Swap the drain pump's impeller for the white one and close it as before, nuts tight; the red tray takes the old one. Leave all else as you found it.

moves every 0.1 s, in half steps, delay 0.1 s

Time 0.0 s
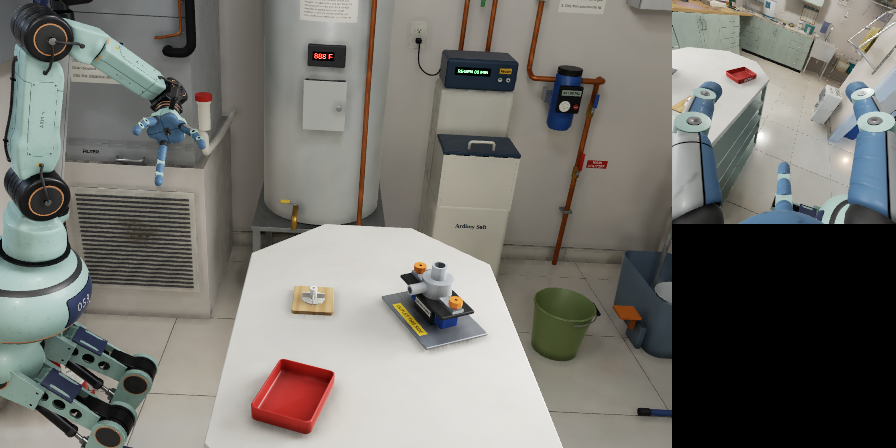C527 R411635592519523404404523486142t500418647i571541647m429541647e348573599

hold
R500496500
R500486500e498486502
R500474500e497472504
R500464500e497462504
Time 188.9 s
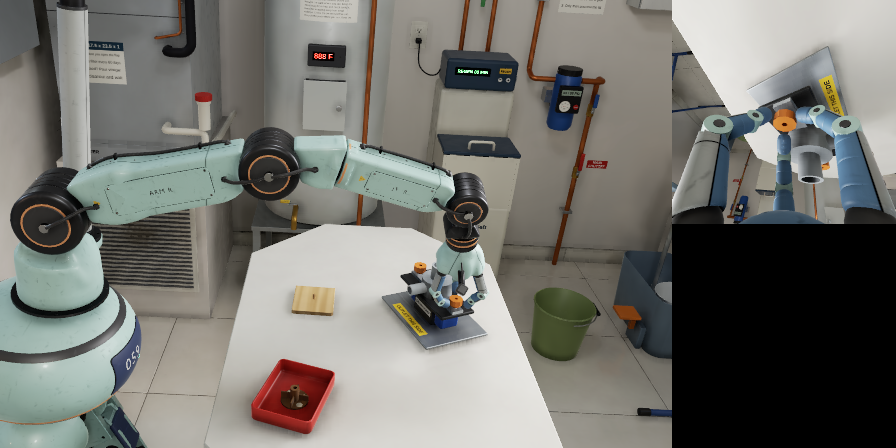C527 R570680522511597523414497552033t500476646i521512647m479512647e478603503

hold
hold
R500502500t500505500i496497500m505497500
R500504500500502500500
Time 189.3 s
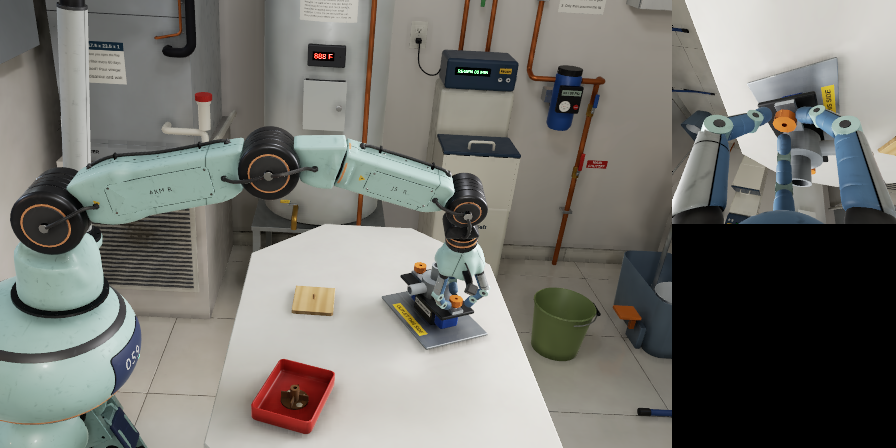C527 R570680522511597523410500543033t500476646i521512647m479512647e477602504

R500504500t500505500i496497500m505497500
R500502500502504502500t500505500i500500499m505497500
R500502500502508502500t500501500i498499499m502499499
R500502500501514504500t500505498i492496497m507496497
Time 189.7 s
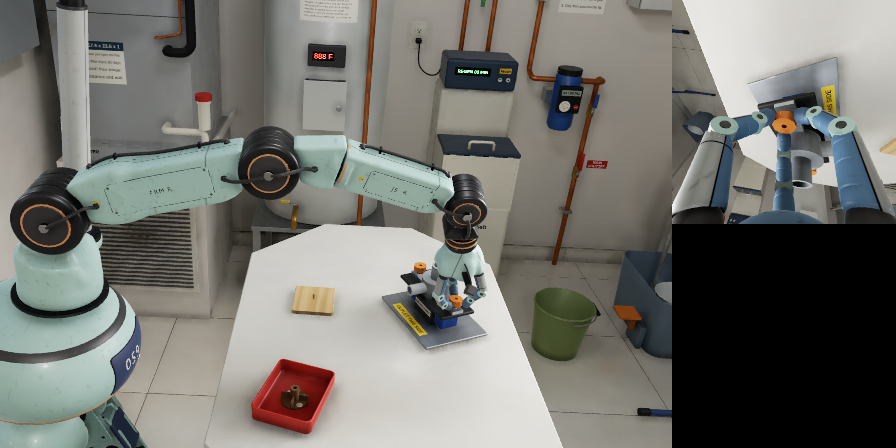C527 R570680522511597523410500544025t500480647i519510647m483510647e477603503

R500502500503530508500t500508495i487493494m511493493
R500502500507550511500t500508496i489494495m510494495
R500500500510574518500t500507497
R500500500511594524500
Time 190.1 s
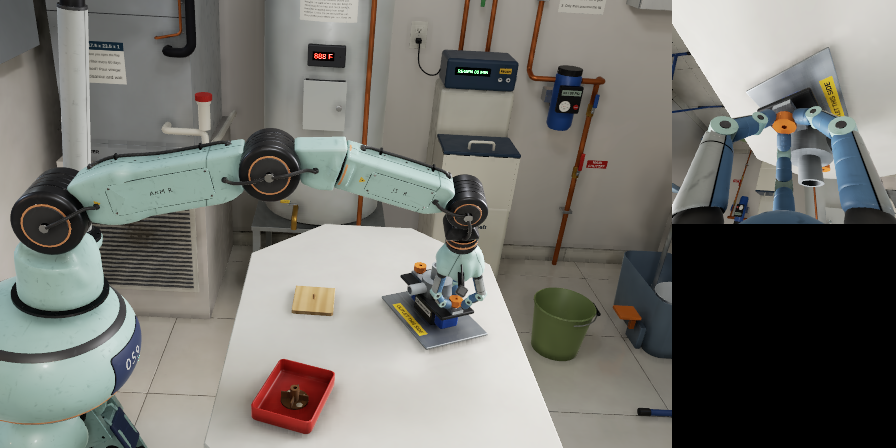C527 R570680522511597523428492569022t500481646i518510646m484509647e477603503

R500500500512602526500
R500500502512606526500
R498500502512608526500
R498500502512606526500t500508497i486494494m510493494
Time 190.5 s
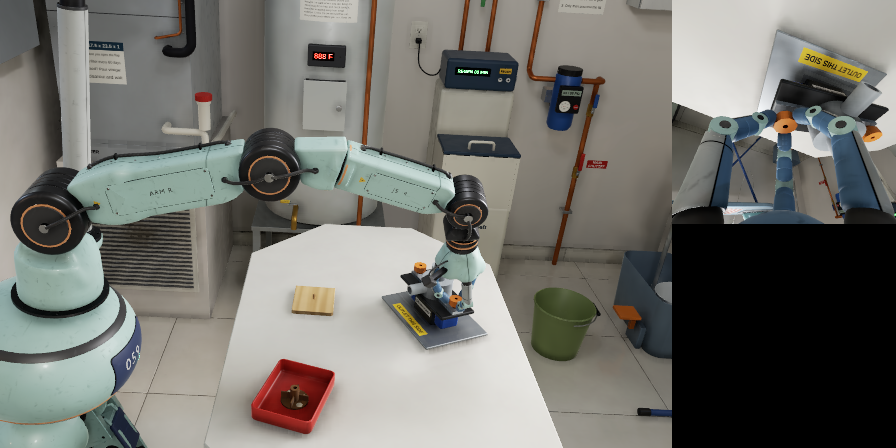C527 R570680521511597523489479597022t500481646i518509647m485510646e478603503

R499500504514606526500t500509496i485493493m512492493
R499502504514606526500
R499502504512604526500i485493492
R499500504512606526500
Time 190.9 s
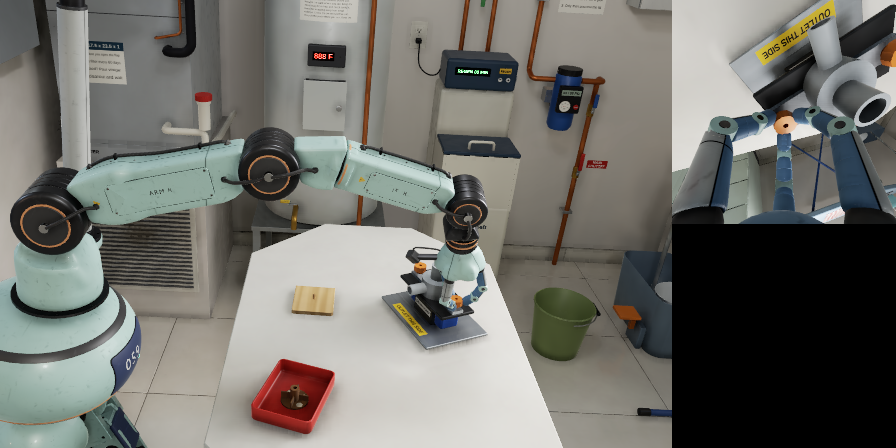C527 R570680521511597522566476571021t500482645i518510647m485509646e477603503

R501500504515606524500i484493492
R501500504515606524500
R501500506515604524500m510494495
R501500506514604526500
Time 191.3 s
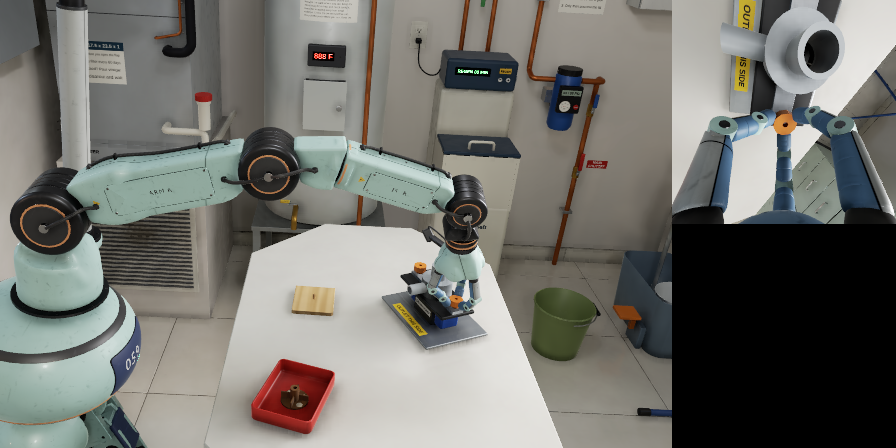C527 R570680521511597522599489499021t500481646i518509647m486508645e477603503

R501500506514606526500
R501502504513606524500t500511496m510495497
R501502504513606524500
R503502505515606524500
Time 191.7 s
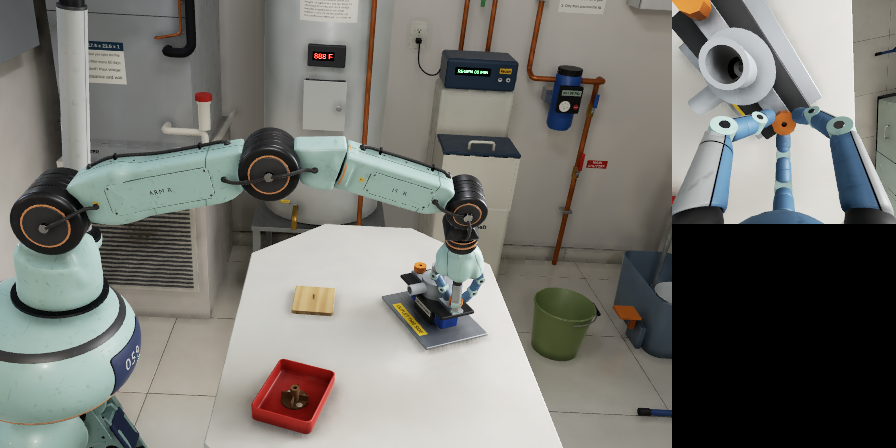C527 R570680521511597522560511421021t500481647i517509647m485508644e477602504

R503502505515606524500
R503502505515604524500
R504502503514604526500
R504504503514608526500
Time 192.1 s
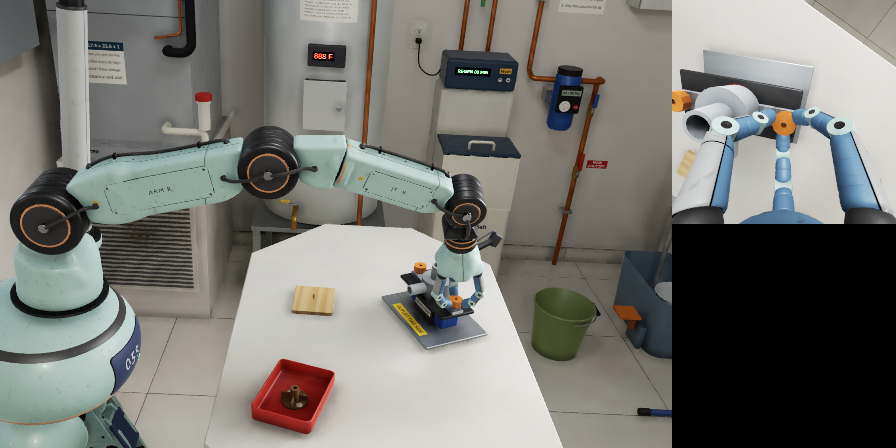C527 R570680522511597522494523403021t500481647i516509646m484508645e477602504

R504504503512608526500t500511495i488492494m513495495
R502504502513604524500
R502504502513604524500
R502504502513598524500
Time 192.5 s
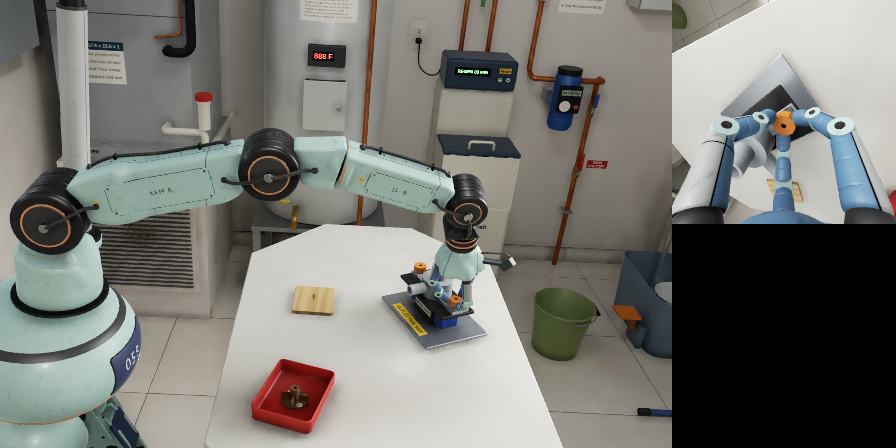C527 R570680522511597523422523442022t500481647i516509645m483509647e477603504

R502506502508562515500t500511494i488493494m514493493
hold
R502504502
R502504502502500500500
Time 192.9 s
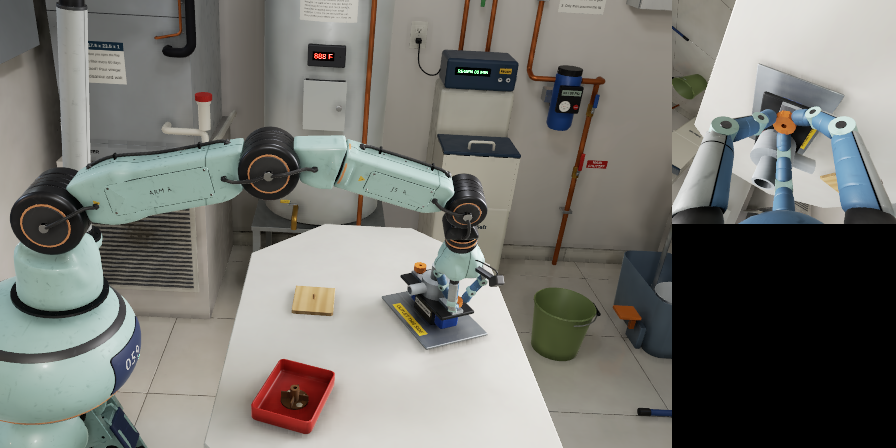C527 R570680522511597522402515485021t500482646i516509645m483509647e477602504

hold
Rt500508497i491495497m510494495
R502502502500496498500t500503499i497498499m504498498
R502500502500488498500t500499500i501500500m499501500
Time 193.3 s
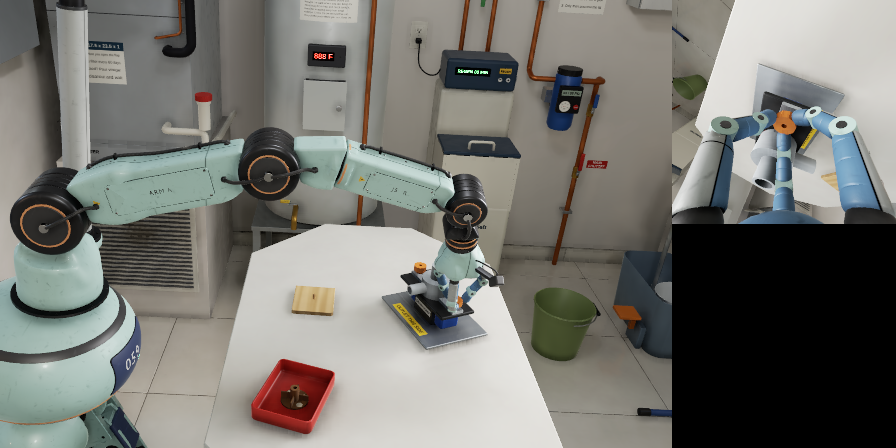C527 R570680522511597523402515486022t500482646i517509645m484509647e477603504

R502498502499474494500t500497500i502501500m497502500
R502496502495458489500t500497500i502501500
R500496502492430483500
R500498500489406476500i501499500
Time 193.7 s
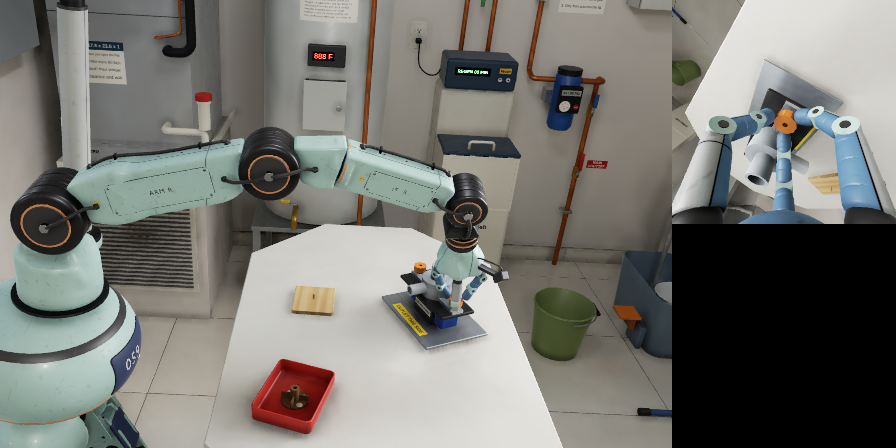C527 R570680522511597523407518467028t500479646i519512645m481511647e477603504

R502498500488396474500
R502500500488394474500t500499500m498501500
R500500500488392474500i499500501
R500500498488394474500t500499500i500500501
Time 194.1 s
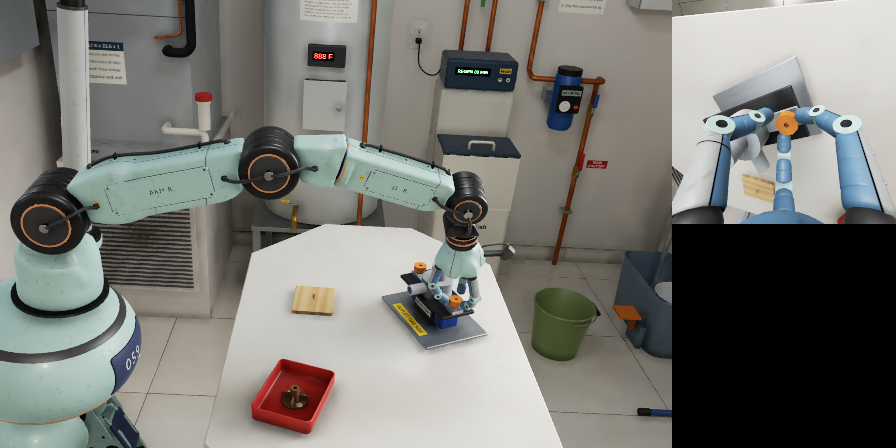C527 R570679522511597523460525412030t500478646i520511645m480512647e477602504

R500500498488394474500t500499500
R500500500487394476500t500499500i501501500
R500500500488392474500
R500500500490394474500
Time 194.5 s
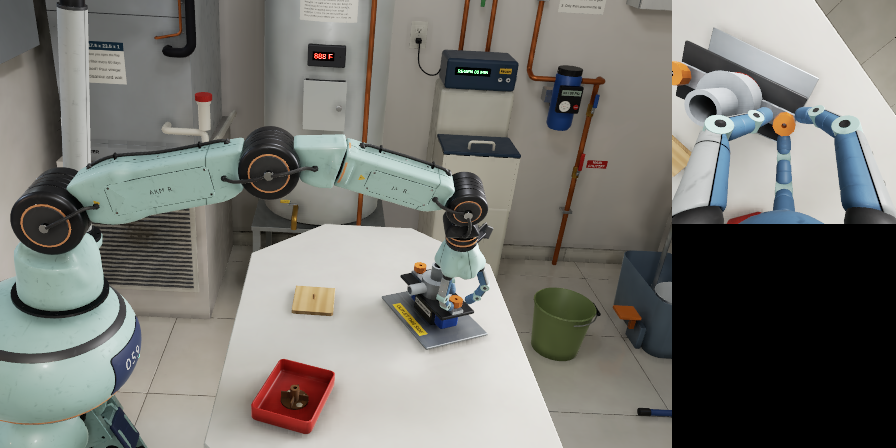C527 R570679522511597522541516410032t500476646i520511646m478512647e477603504

R498500500488394474500
R500500500488392474500
R500500502488392474500
R500502500488392474500
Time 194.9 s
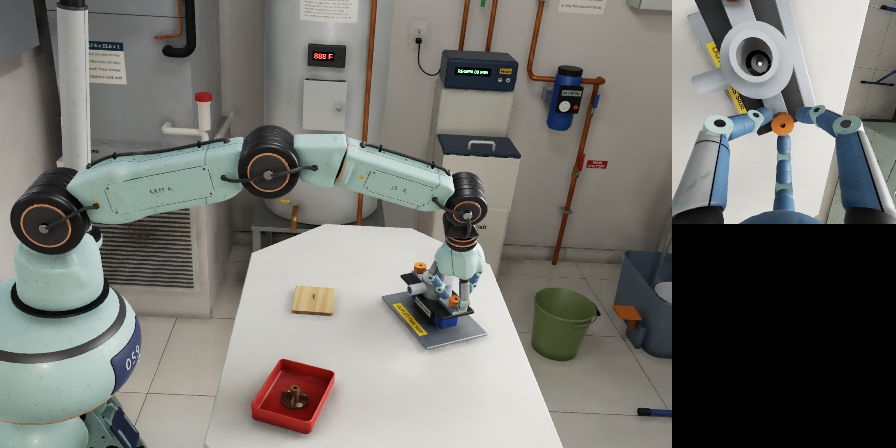C527 R570679522511597523595497468033t500476646i521512646m479512647e477602504

R500500500488394474500
R500500500488394474500
R500500500488392474500m500500499
R500500500488392474500
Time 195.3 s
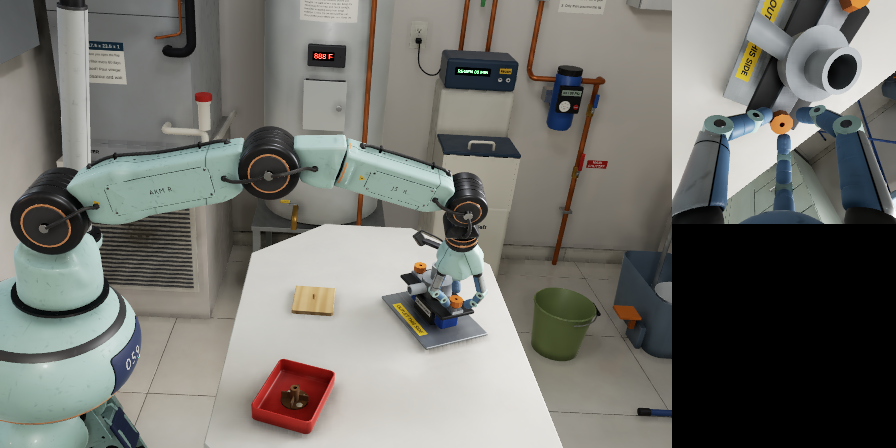C527 R570679522511597523586479547033t500476646i521512646m479512647e477602504

R500500500488394474500
R500500500488392474500i501500501
R500500500488394474500
R500500500488392474500
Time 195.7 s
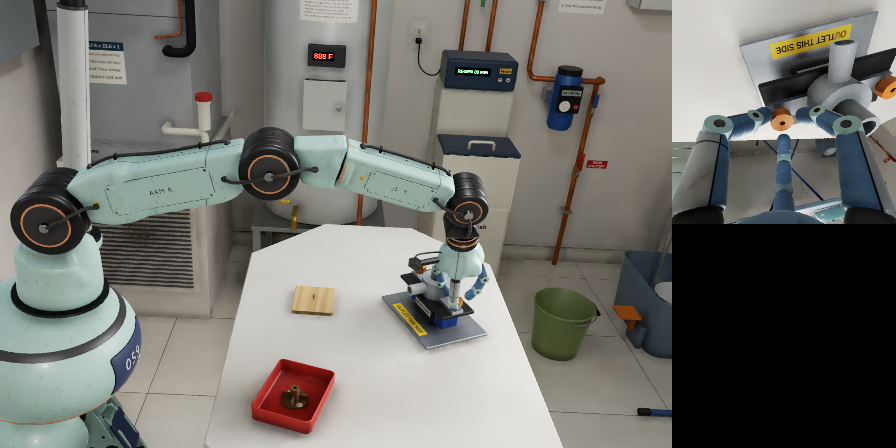C527 R570679522511597523520475595033t500476646i521512646m479512646e477603503

R500502500488392474500
R500504500488394474500
R500504500488394472500
R500504500490402474500
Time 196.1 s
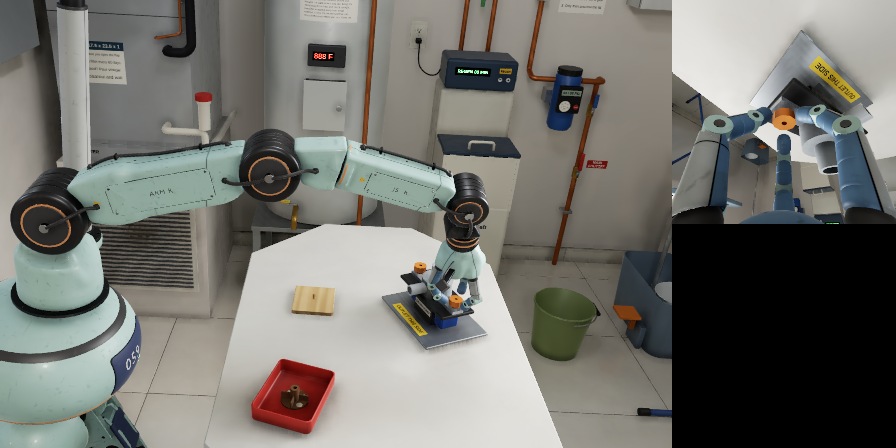C527 R570680522511597523440488579033t500476646i522512647m479512646e478603504

R500502500492440485500
R500500500497480495500
hold
R500500500500500500500
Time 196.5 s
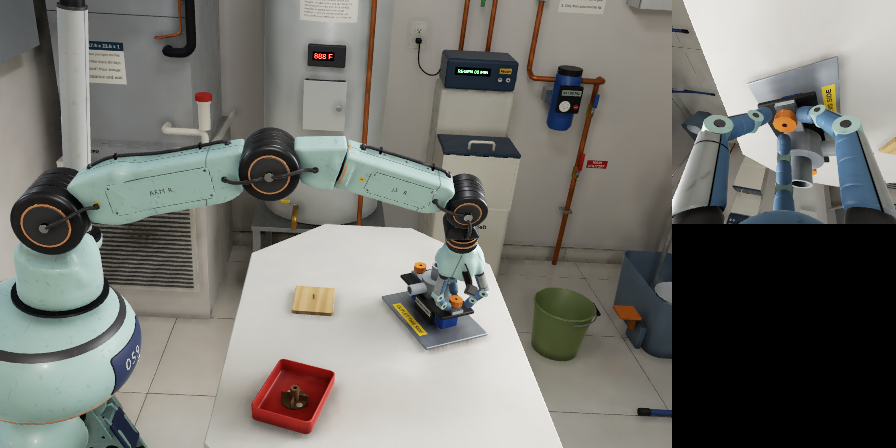C527 R570680522511597523410500543033t500476646i522512647m479512646e477603504

Rt500505500i495497500m504498500
R500502500
R500504500t500505500i495497499
R500502500500502500500t500505500i499500499m504498500
R500502500500504500500t500499500m504498500
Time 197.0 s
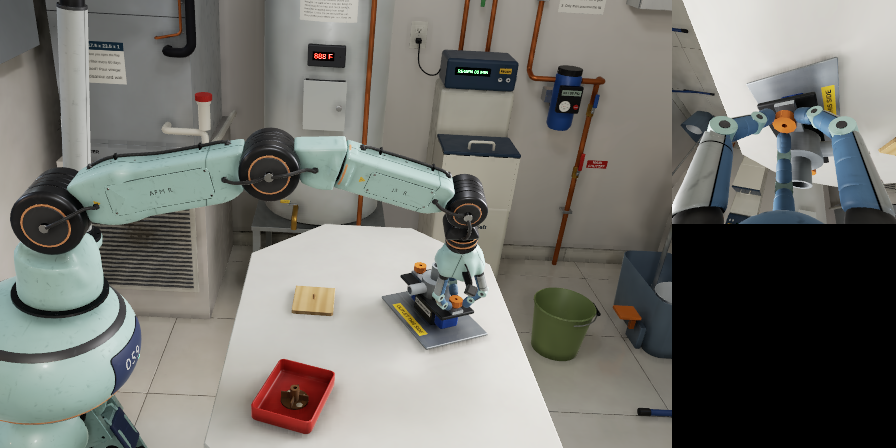C527 R570680522511597523410500543026t500480647i519511647m482510646e478603504

R500502502502508502500t500501500i498499500m501500500
R500502502501514504500t500505497i492495497m505497497
R500502500503530508500t500510496i488493495m508495495
R500500500507548511500
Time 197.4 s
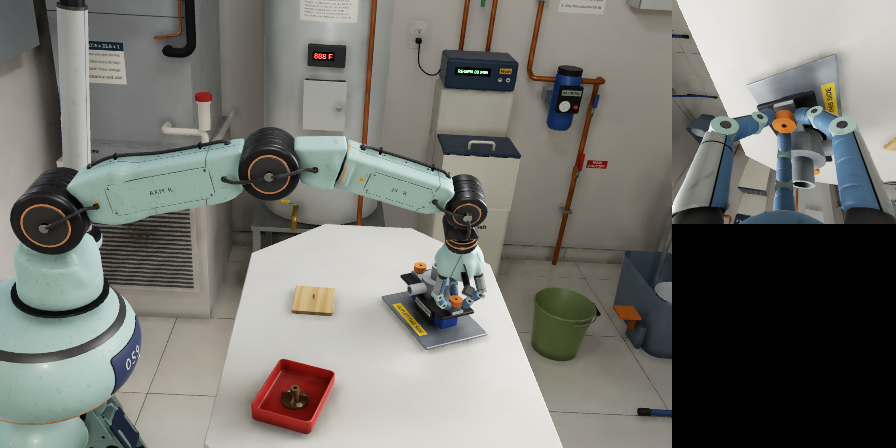C527 R570680522511597523413498549024t500481647i519511647m484510646e477603504

R500500500510574518500
R500500500511594524500m507494496
R500500500512604526500i488494495m508494496
R498500502512606526500t500509496i487493493m509493495
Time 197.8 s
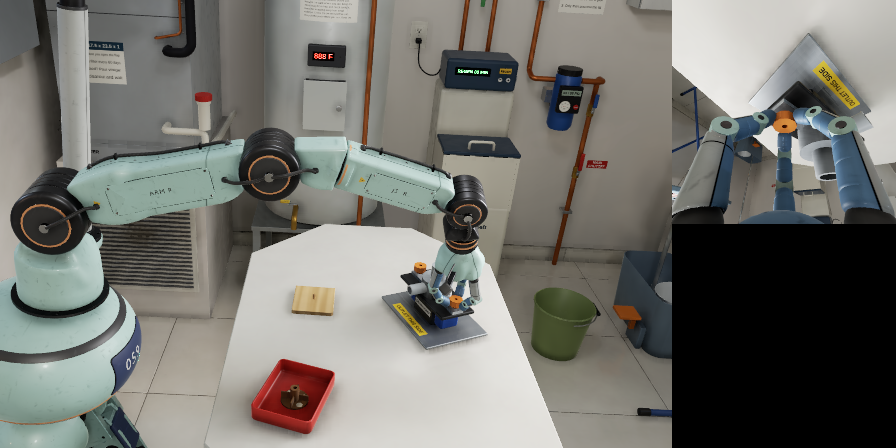C527 R570680522511597523450486586022t500482646i518510647m484510646e478603504

R498500502512606526500t500510496i485492492m511492494
R497500504512604526500
R497500504514606526500
R499500506514606526500
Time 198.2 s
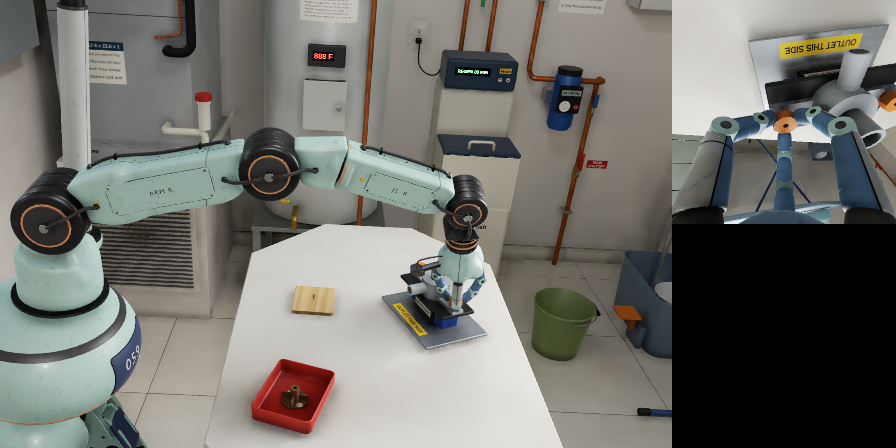C527 R570680521511597522530476592022t500482646i518510647m485510646e477603504

R499502506514606526500
R499502506514606526500
R499502506514606526500
R501502508514606526500i485491492m509493496
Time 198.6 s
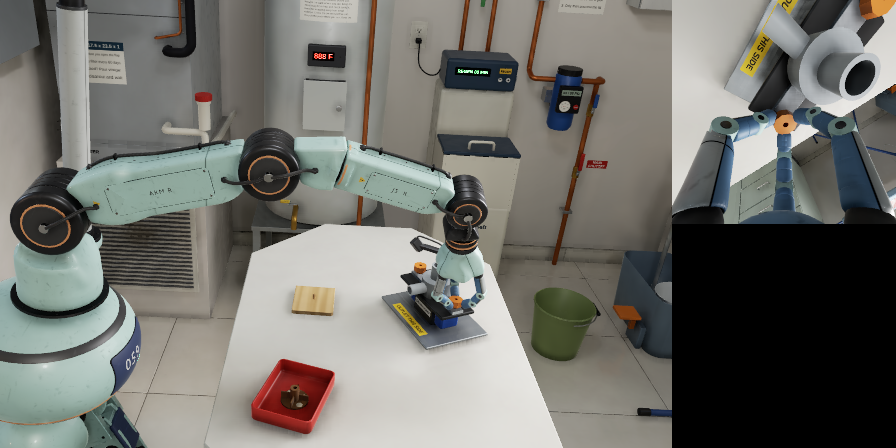C527 R570680521511597522594483529022t500482646i518510647m485509645e478603503

R501502508515606524500
R501502508515606524500
R501502508514606526500
R501502506514606526500t500513494i487492493m509495497
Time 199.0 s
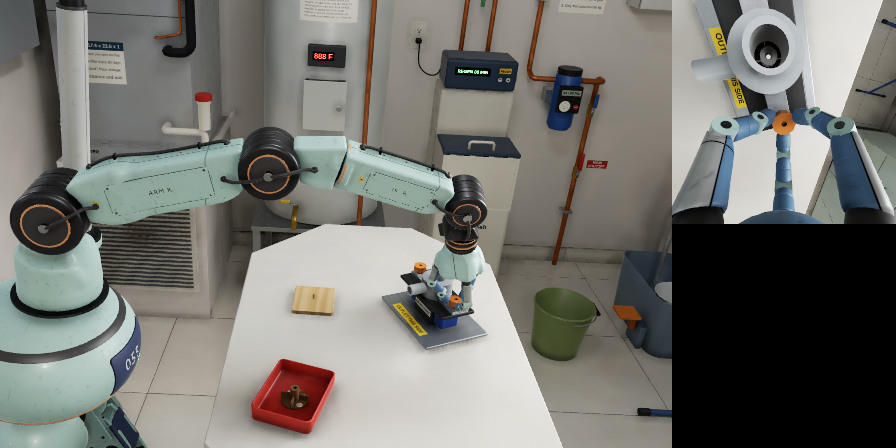C527 R570680521511597522592498460021t500480647i517510647m485508644e477602503

R501502506512606526500
R503502508513606524500
R503504507515606524500
R503504507515606524500i489491493m509494497
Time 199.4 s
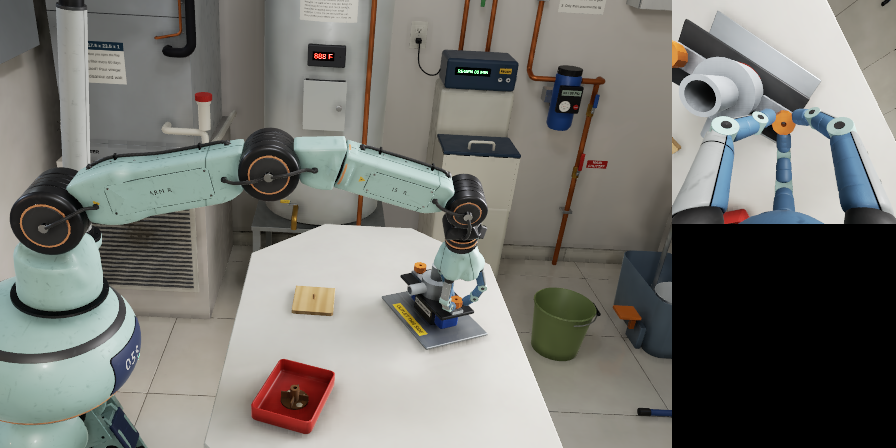C527 R570680521511597522534517407021t500481647i516510646m484509644e477603504

R503504505515604524500
R503504505515606524500
R503504505514608526500m510492495
R503506505512606526500
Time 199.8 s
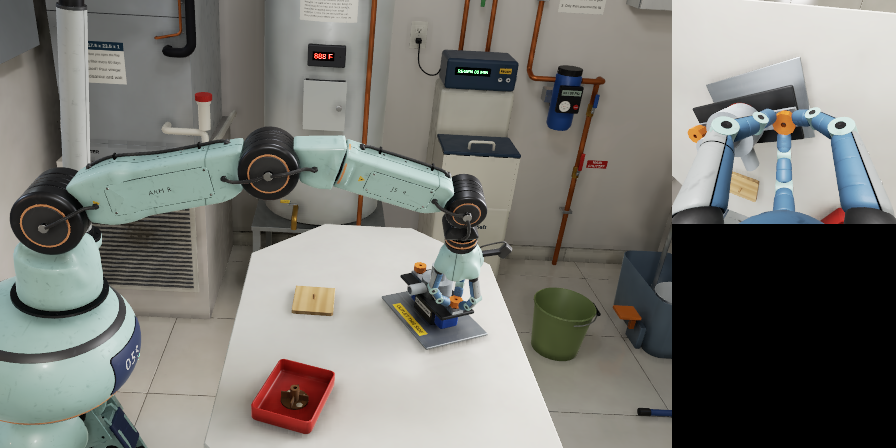C527 R570680522511597523454525415021t500481647i516510645m484510646e477602503

R503506505512606526500
R501504504513600524500i490491496m510490495
R501506504508560515500
R501506504503520505500
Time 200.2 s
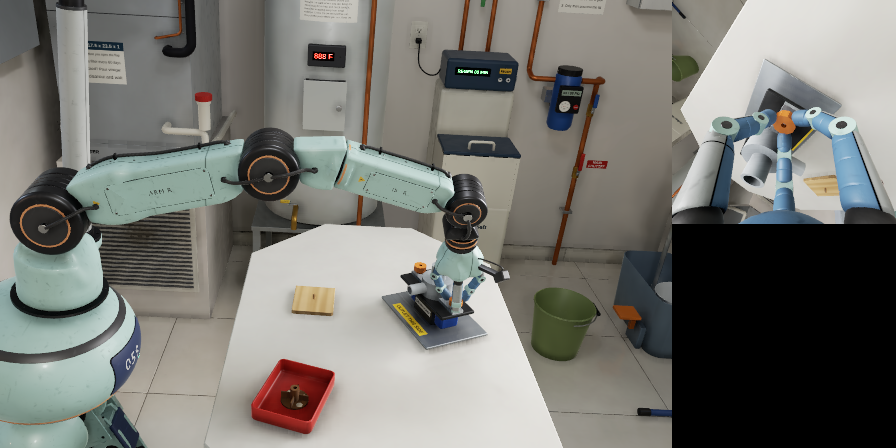C527 R570680522511597523404517476022t500482646i516509644m484510646e477603504

hold
hold
R501504504500496500500t500509496i492493497m508492495
R502502502500490498500t500503499i497498499m503497499
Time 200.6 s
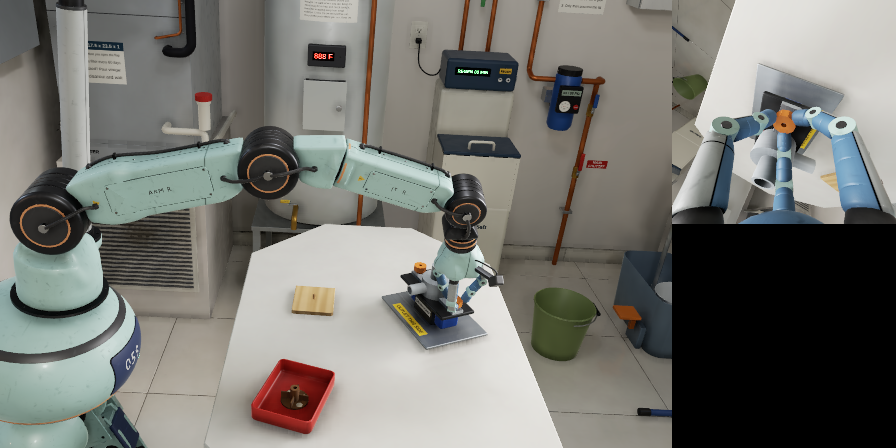C527 R570680522511597522402515485022t500482646i516509645m484510647e477602504

R502500502499476494500t500499500i501500500m499501500
R501498504495456489500t500497500i503501500m497502500
R501498504492428483500t500496499i504501500m497502499
R502498502489404476500t500497500
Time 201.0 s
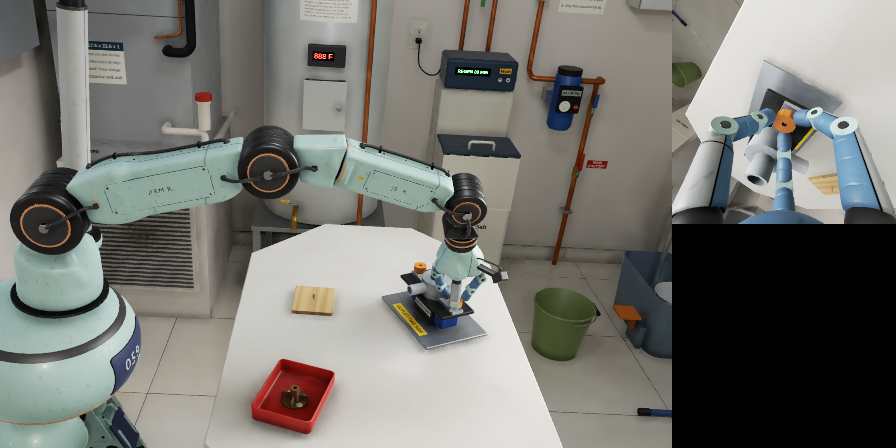C527 R570680522511597522407518468025t500480647i517512645m482511647e477602504

R502498500490392474500
R500500500488392474500t500499500i500499500m498501500
R500502498488394474500t500499500i499499500
R500500500488392474500i500500501
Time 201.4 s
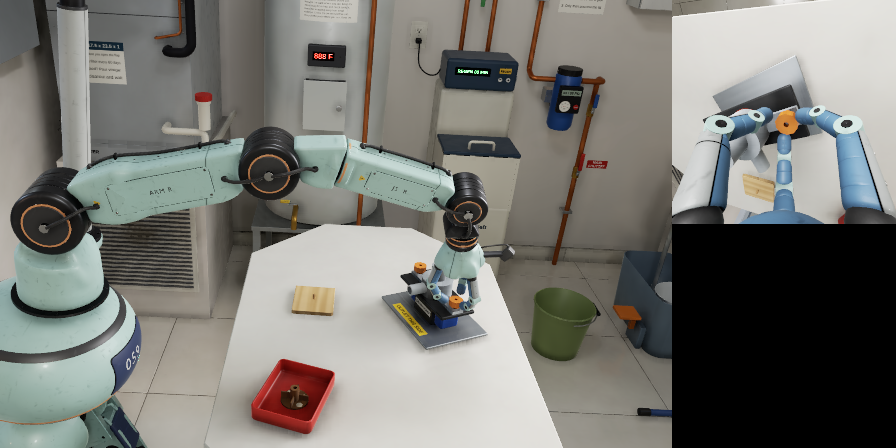C527 R570679522511597523469525408031t500477646i520512645m479512646e477602504

R500500500488392474500
R500500500488392474500i501501501
R500500500488392474500m500499500
R500500500488394474500
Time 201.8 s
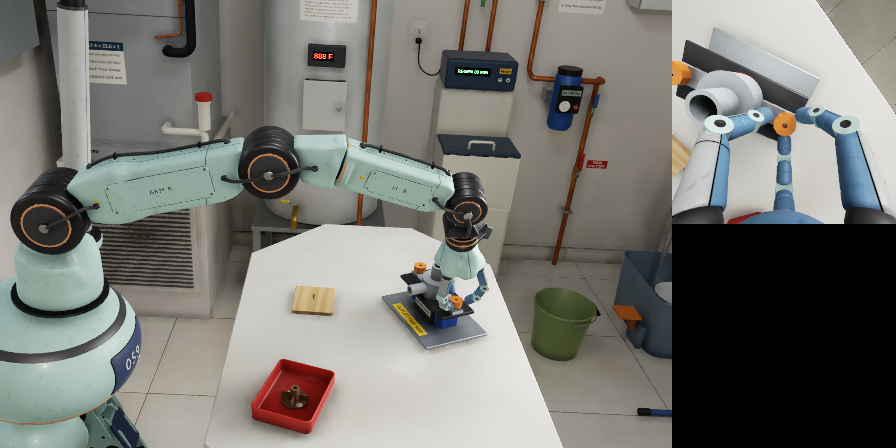C527 R570679522511597523541516410032t500476646i520512646m479513646e477602504

R500500500488394474500
R500500500488392474500
R498500500487394476500
R498500500487394476500
